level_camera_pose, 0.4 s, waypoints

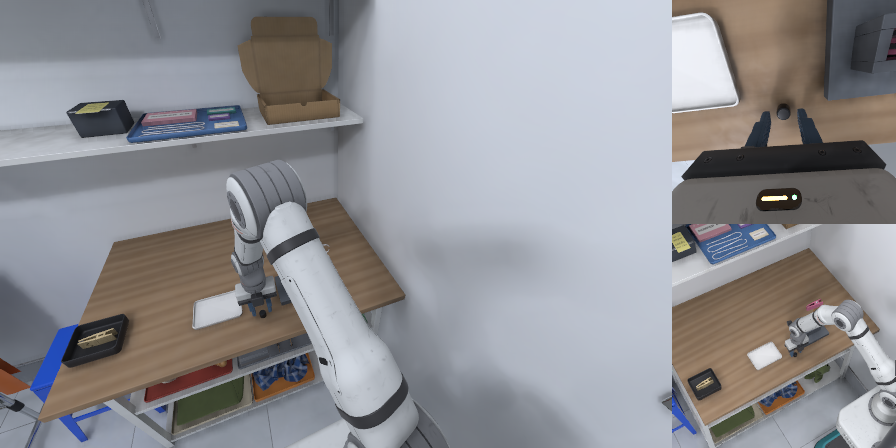R -238 735 504, 0 100 0, 95 0 32, 38. Base. Camera 768, 0 61 79, 100 0 0
R441684376500600500595500532038 B500500500

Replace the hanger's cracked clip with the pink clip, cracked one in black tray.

R441688376499600500595501532000
